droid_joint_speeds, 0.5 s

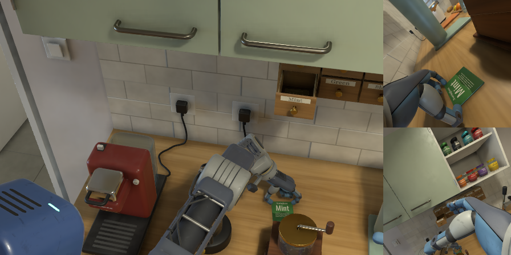R joints 26 -5 4 116 89 88 -32, 557 -48 647, -21 97 -14, 97 23 12, 81, tips 13 -10 103, 18 89 104, 3 90 105, -11 90 102. L joints 30 85 -16 46 65 60 -103, 779 410 5, -8 -11 -99, -82 58 0, 35, tips 13 -6 95, 13 -71 96, 5 -37 57, -9 -35 51. Torso joints 729. Camera 131 -263 1210, 34 63 -70, 86 -51 -5

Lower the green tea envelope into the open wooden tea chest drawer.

[0.00, 0.00, 0.00, 0.01, 0.00, 0.00, -0.01, 0.00, 0.000, 0.000, 0.000, 0.000, 0.000, 0.000, 0.000, 0.000, 0.000, 0.000, 0.000, 0.000, -0.11, -0.49, -0.22, 0.66, 0.03, -0.25, -0.22, 0.75, 0.000, -0.008, -0.001, 0.001, 0.010, -0.002, 0.000, -0.002, -0.008, 0.000, -0.002, -0.005, 0.003]
